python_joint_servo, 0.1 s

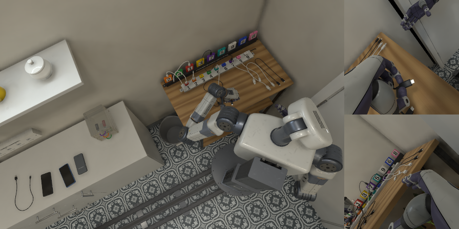R joints -25 12 -10 104 112 -45 -20, 346 -30 842, -3 100 2, 100 3 1, 96, tips 15 -12 123, 21 106 124, 4 106 125, -13 107 122, -28 104 102. L joints -26 32 19 139 66 -84 -37, 306 253 883, 1 -3 -100, -57 82 -3, 1, tips 18 -35 106, 19 -58 108, 6 -45 63, -10 -43 56, -22 -41 51. Torso joints 722. Base. Camera -270 212 2256, 23 25 -94, 42 -90 -13
right.servo_j([-0.434, 0.208, -0.171, 1.811, 1.960, -0.777, -0.348])
right.gripper.move(0.096)
right.move_thumb(0.015, -0.012, 0.123)
right.move_index(0.021, 0.106, 0.124)
right.move_middle(0.004, 0.106, 0.125)
right.move_ring(-0.013, 0.107, 0.122)
right.move_little(-0.028, 0.104, 0.102)
left.servo_j([-0.450, 0.557, 0.335, 2.422, 1.145, -1.463, -0.654])
left.gripper.move(0.001)
left.move_thumb(0.018, -0.035, 0.106)
left.move_index(0.019, -0.058, 0.108)
left.move_middle(0.006, -0.045, 0.063)
left.move_ring(-0.010, -0.043, 0.056)
left.move_little(-0.022, -0.041, 0.051)
torso.move(0.722)
base.move(0.000, 0.000, 0.000)

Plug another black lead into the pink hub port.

right.servo_j([-0.433, 0.208, -0.170, 1.809, 1.961, -0.779, -0.350])
left.servo_j([-0.234, 0.539, 0.113, 2.399, 0.878, -1.436, -0.571])
left.gripper.move(0.000)
left.move_thumb(0.019, -0.043, 0.102)
left.move_index(0.020, -0.050, 0.104)
left.move_ring(-0.010, -0.043, 0.057)
